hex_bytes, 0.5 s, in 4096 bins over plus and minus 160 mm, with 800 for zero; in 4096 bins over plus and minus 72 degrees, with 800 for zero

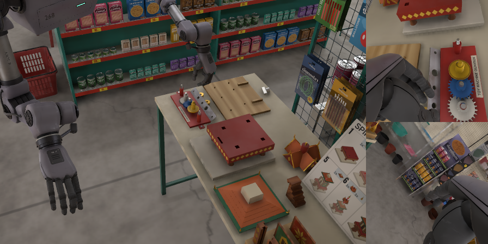R -300 797 583, -5 94 -33, 61 -23 -76, 96, tips 15 -12 123, 26 105 124, 5 106 125, -16 106 122, -40 102 103. L 76 951 1327, -41 91 7, -72 -37 59, 18, tips 15 -31 124, 22 -63 125, 5 -63 125, -11 -40 66, -27 -38 59. Base. Camera 1065, 1 67 74, 100 -1 0

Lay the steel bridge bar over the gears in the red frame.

8008008008008008000008008008008008008008008008008008008008008008006F769F9077E8906423D01800800800800800800800800800800800800800800800800800800
